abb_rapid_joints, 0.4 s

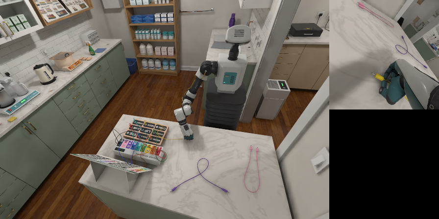R joints 9 24 115 47 -88 -28, 445 -251 875, 0 0 -100, 71 70 0, 0, tips 18 37 105, 19 54 106, 6 43 72, -10 40 64, -21 39 58. Torso joints 366. Base. Camera 1198 -136 1898, -69 -26 -68, -27 96 -9
MoveAbsJ [9.0,24.4,114.6,47.2,-87.7,-28.5], vmax, fine, tool0;
g_MoveTo 0.0;
Set_thumb [17.7,37.2,104.7];
Set_index [19.1,53.7,106.2];
Set_middle [6.2,43.4,71.8];
Set_ring [-9.7,40.0,64.0];
Set_little [-21.1,39.3,57.6];
Set_torso [366.2];
Set_base [0.0,0.0,0.0];

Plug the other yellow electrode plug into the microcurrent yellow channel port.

MoveAbsJ [8.9,24.1,114.2,46.9,-87.4,-29.0], vmax, fine, tool0;
Set_thumb [18.6,41.5,103.7];
Set_index [20.2,49.2,105.2];
Set_middle [6.2,43.5,67.2];
Set_ring [-9.7,40.0,59.4];
Set_little [-20.9,40.1,54.1];
Set_base [0.0,-0.2,0.0];
